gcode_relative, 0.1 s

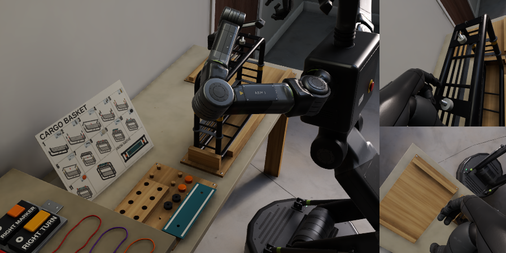R 431 -348 392, 79 8 -61, -61 -6 -79, 41, tips 15 19 124, 24 75 125, 6 75 125, -10 40 66, -21 39 60. L 385 137 388, 2 0 -100, -71 70 -1, 59, tips 15 4 125, 15 -97 125, 6 -43 74, -10 -41 65, -22 -40 59. Base. Camera -310 1408 1180, 44 -67 -60, -83 -55 0

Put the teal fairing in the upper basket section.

T1 G91 G1 X0.0 Y0.0 Z0.0 A0.0 B0.0 C0.0 S42.2
T2 G91 G1 X-0.3 Y-0.1 Z6.6 A0.0 B0.0 C0.0 S59.3
